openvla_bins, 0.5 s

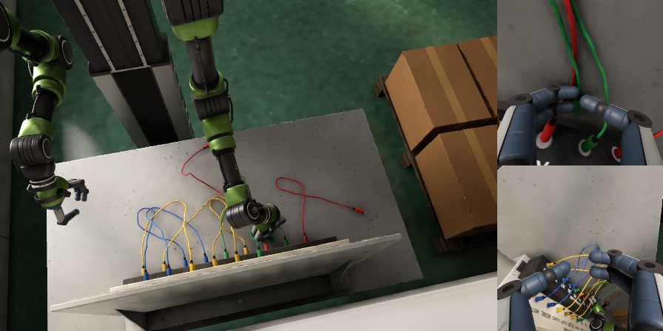R -489 118 1128, 25 41 88, 15 -91 38, 24, tips 0 -21 129, 12 20 131, -12 20 130. L 71 228 1308, 12 55 83, 85 -48 20, 3, tips 0 8 129, 12 -11 130, -12 -13 130. Base. Camera 2153, 0 -38 -93

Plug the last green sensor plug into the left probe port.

128 128 128 128 128 128 49 128 128 128 128 128 128 128 128 128 130 118 112 127 127 127 0 128 125 126 128 131 127 128 129 128 128 128 128
